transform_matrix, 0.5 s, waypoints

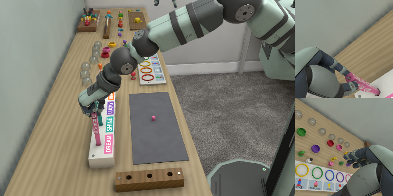R 546 -265 331, 0 0 -100, 97 -26 0, 81, tips 13 -10 103, 18 89 104, 3 90 105, -11 90 102. L 649 398 164, 5 -13 -99, -91 -43 1, 5, tips 13 -26 104, 13 -50 105, 6 -38 54, -8 -35 48. Base. Camera 361 940 600, 19 -82 -54, -98 -22 -1
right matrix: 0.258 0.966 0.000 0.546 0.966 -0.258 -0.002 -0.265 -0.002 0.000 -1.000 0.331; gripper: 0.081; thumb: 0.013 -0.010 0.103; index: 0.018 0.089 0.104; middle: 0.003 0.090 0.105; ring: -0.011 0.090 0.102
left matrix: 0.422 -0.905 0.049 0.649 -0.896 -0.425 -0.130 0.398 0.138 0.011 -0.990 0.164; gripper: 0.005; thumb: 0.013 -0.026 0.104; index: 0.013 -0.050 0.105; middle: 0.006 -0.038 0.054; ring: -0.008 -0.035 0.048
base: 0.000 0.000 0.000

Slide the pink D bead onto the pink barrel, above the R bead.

left matrix: 0.422 -0.905 0.051 0.649 -0.896 -0.425 -0.130 0.398 0.139 0.009 -0.990 0.162; gripper: 0.007; thumb: 0.013 -0.025 0.104; index: 0.013 -0.051 0.106
